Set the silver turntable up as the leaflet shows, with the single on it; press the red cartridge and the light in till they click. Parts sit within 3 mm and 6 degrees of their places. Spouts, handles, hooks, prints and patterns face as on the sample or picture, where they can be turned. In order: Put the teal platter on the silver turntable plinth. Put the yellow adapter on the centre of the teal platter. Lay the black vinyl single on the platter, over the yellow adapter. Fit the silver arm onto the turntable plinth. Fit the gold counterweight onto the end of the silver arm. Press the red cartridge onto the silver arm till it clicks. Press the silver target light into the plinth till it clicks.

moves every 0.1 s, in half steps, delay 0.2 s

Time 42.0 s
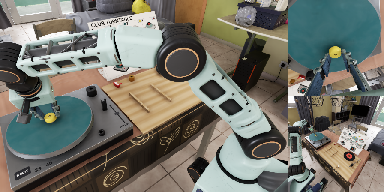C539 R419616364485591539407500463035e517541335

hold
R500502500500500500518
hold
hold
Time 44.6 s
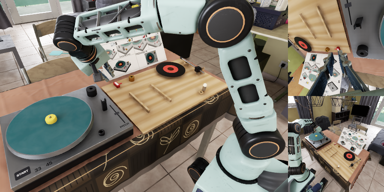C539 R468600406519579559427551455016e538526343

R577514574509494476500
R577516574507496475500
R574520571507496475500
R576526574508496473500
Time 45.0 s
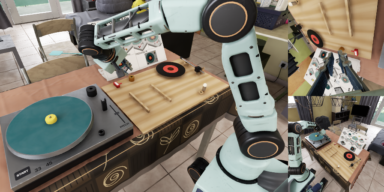C539 R485603422530570565440567456016e541524345

R576528572507496475500
R573536569506496477500
R571544568506496477500
R564554563506496479500
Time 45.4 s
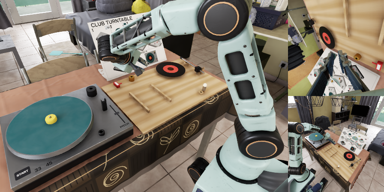C539 R501608438540560569456579458016e540525349

R558562557505496480500
R547564547503498486500
R535560538503500492500
R523550530
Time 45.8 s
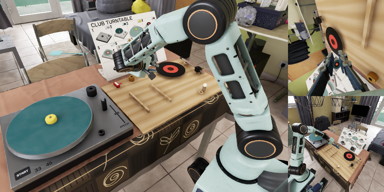C539 R516619452547549573471587460016e534530355

R516542521
R507524511500498500500
hold
hold
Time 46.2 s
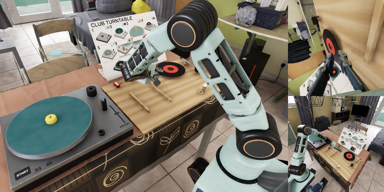C539 R522631459549547573474588461016e528536360

hold
R507512509
R514524520
R520526526
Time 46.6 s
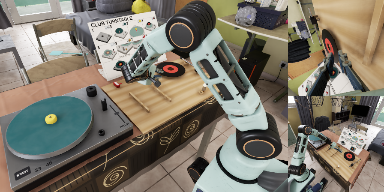C539 R523633460549547574474588461016e527537360

R520522526
R517514523
R512506519
R511500517
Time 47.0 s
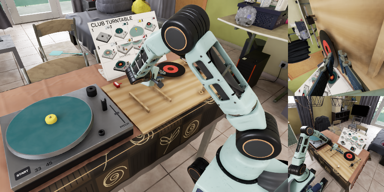C539 R527638466549547574474588461016e525540364

R508500513
R504500508
hold
hold
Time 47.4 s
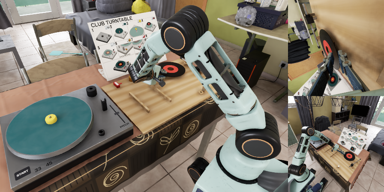C539 R528638469549547574474588461016e525540365

R503500499500500500484
hold
R500500500
hold
hold
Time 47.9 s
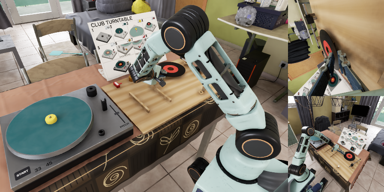C539 R529638469549547574474588461008e526540366

hold
hold
hold
R499488497508500494500
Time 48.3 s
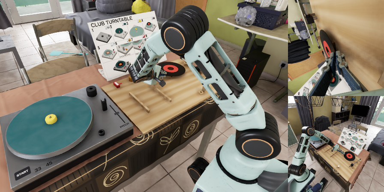C539 R529638469549546574474589462003e525540366

R497470497519500488500
R497452497523500483500
R497438497523500483500
R490426486520498486500
